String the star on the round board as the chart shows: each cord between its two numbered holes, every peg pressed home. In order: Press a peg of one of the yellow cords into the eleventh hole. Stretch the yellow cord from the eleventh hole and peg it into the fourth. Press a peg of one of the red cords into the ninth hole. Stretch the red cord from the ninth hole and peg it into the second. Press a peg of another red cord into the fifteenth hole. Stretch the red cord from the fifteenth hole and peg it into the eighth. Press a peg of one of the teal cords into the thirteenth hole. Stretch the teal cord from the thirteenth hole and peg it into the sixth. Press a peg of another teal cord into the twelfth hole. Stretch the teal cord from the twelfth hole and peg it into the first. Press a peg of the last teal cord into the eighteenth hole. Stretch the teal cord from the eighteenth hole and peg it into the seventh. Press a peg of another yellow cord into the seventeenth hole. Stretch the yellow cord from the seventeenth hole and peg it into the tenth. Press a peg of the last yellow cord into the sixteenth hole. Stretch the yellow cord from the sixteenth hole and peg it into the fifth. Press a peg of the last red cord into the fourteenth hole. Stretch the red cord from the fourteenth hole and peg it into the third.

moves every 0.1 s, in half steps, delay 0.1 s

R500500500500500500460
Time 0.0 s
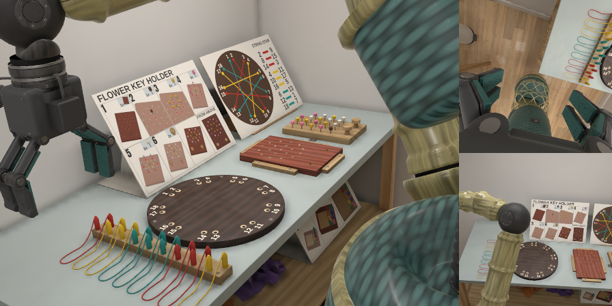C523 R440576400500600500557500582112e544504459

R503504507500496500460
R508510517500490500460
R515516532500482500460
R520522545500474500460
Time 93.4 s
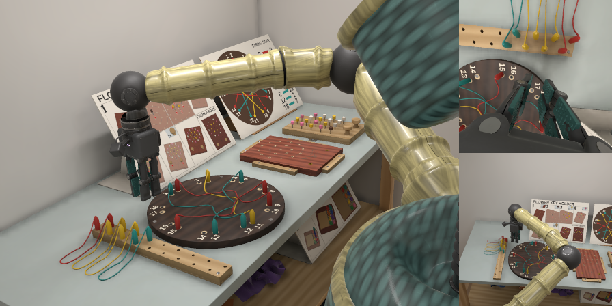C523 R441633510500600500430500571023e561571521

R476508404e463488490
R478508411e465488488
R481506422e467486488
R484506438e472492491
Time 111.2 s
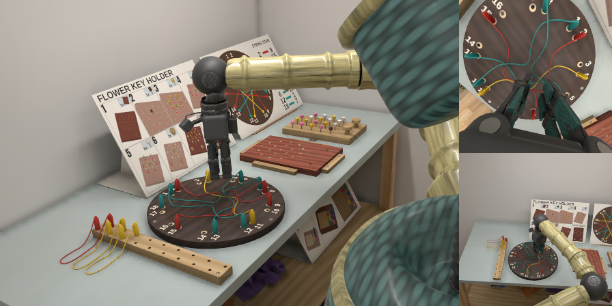C523 R480632530501600500495500600023e600576522

R416506438500468500500e423478503
R418506440499468502500e421478499
R418504440499468502500e420480497
R416504438499470502500e417482494
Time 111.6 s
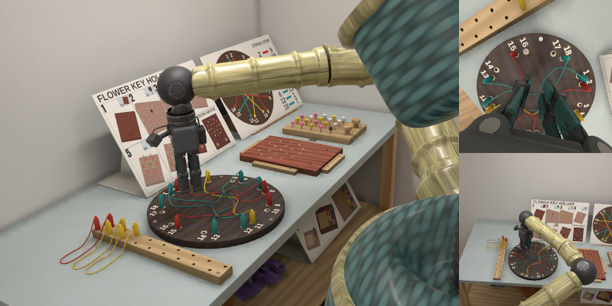C523 R465633518501600500474500597023e586572522

R418506440499470502500e418484493
R418506440499468502500e417488490
R418504440501468503500e417490487
R418506440501468503500e414492485
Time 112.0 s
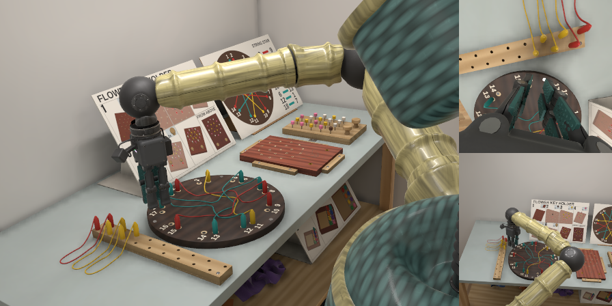C523 R447634505501600500452501588023e567569521

R421504442499470502500e417494483
R429504447499474502500e425498483
R444504457501478503500e442500485
R463502473501484503500
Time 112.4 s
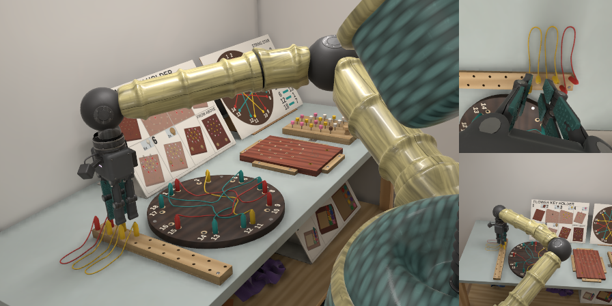C523 R429635492501600500433500574023e546567516

R480502484500492500500
R490500493500496500500
hold
hold
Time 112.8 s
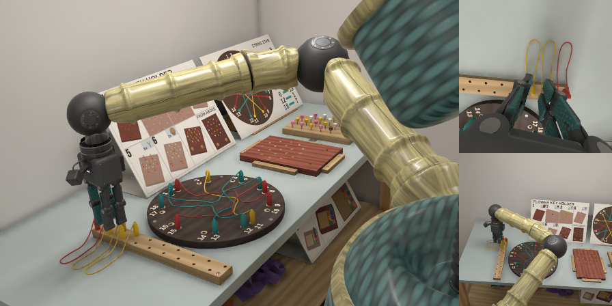C523 R426636490501600500429500571023e543567515

hold
hold
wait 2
R500520500
R500540500
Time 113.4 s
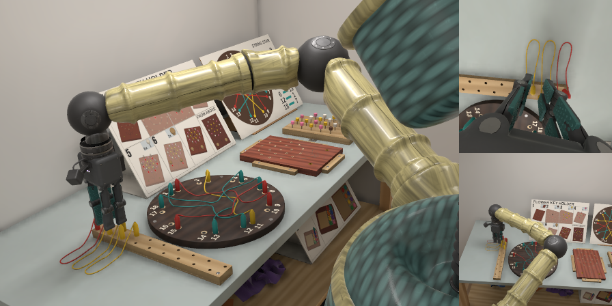C523 R426636490500600500429500571023e543567515

R500542500e497522508
R500532500
R501520498
R501510498
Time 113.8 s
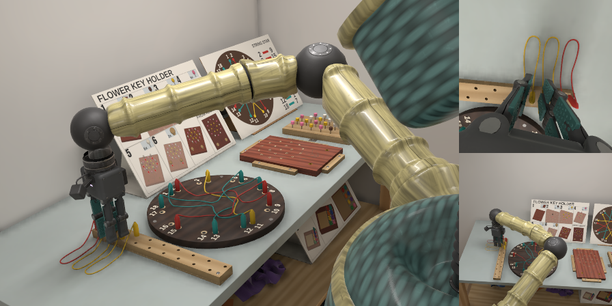C523 R426644490500600500429500571023e542571516

R500504500
R500502500
R498500499500502500477
hold
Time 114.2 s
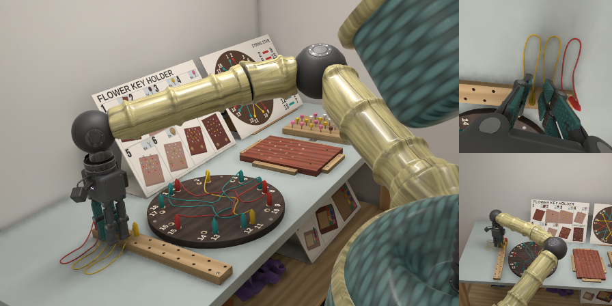C523 R426645490500600500430500571023e542571516

hold
hold
hold
hold
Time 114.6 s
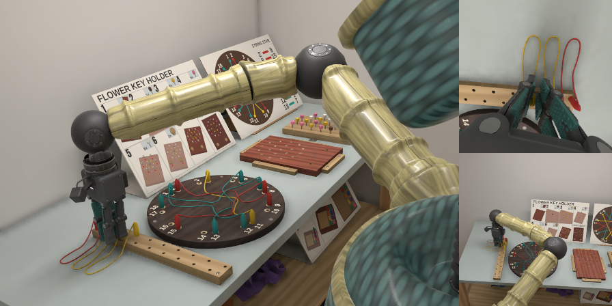C523 R426645490500600500430500571011e542571516

hold
hold
R501484498
R501464498
R500440500e511480495
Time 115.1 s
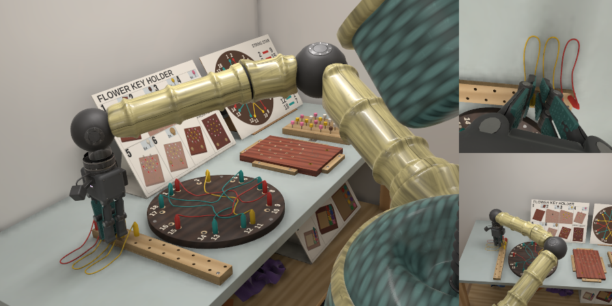C523 R426642490500600500430500572011e543569516

R504428505500498500500e513478495
R521436529500492500500e529486503
R540452556500488500500
R552480574498486499500
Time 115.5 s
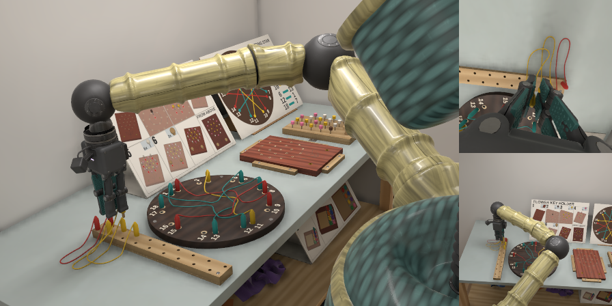C523 R431628497500600500426499568011e550566517

R556506579498486499500e560520521
R553516575500486500500e558528522
R547518566501488498500e551524518
R534512547501492498500
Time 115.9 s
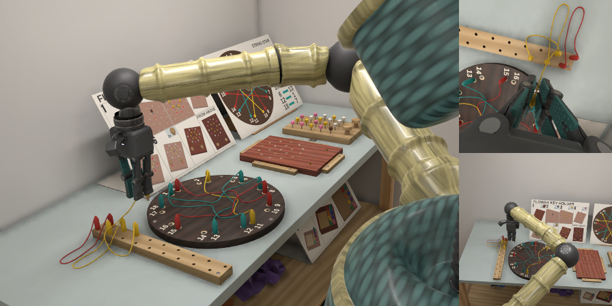C523 R442630513500600500420500560011e562571521

R520508528
R510504514503498499500
R504500505
R500498500500498500500
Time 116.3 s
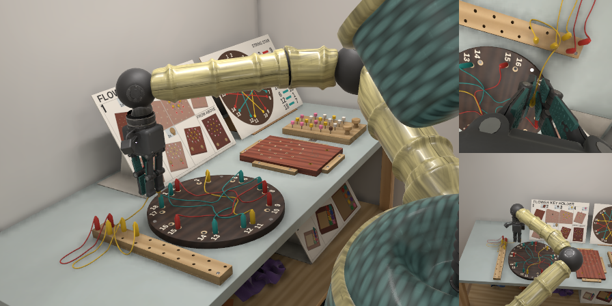C523 R445632517500600500419500558011e565572522

hold
hold
hold
hold
R500516500
